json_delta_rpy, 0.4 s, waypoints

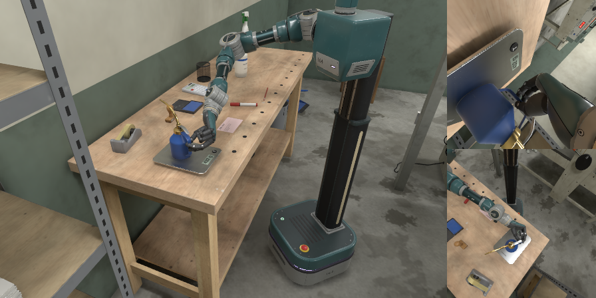R 661 37 970, 94 23 -24, -31 86 -40, 0, tips 16 41 124, 24 59 126, 6 51 124, -9 40 62, -21 40 56. Camera 883 942 1571, -30 -77 -56, -93 37 -1

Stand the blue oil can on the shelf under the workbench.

{"arm": {"position": {"x": 0.0, "y": 0.1, "z": 12.0}, "rotation": {"roll": -0.2, "pitch": 0.0, "yaw": -0.8}, "thumb": {"thumb_x": 1.0, "thumb_y": 21.0, "thumb_z": -9.0}, "index": {"index_x": -2.0, "index_y": -12.9, "index_z": -5.0}, "middle": {"middle_x": -0.3, "middle_y": -5.4, "middle_z": -2.9}, "ring": {"ring_x": 0.0, "ring_y": -0.1, "ring_z": -4.5}, "little": {"little_x": -0.2, "little_y": 1.2, "little_z": -2.5}}}
